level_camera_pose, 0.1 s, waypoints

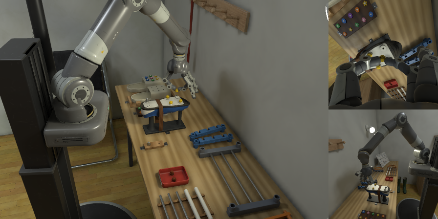R 81 714 1306, 0 100 -1, 96 0 -28, 9, tips 0 -19 159, 30 98 175, 0 13 160, -30 95 176. Base. Camera 937, 1 54 84, 100 -2 0
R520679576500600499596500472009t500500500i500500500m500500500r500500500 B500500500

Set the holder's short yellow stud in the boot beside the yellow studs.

R521681579500600500597500476000t500512493m500481489
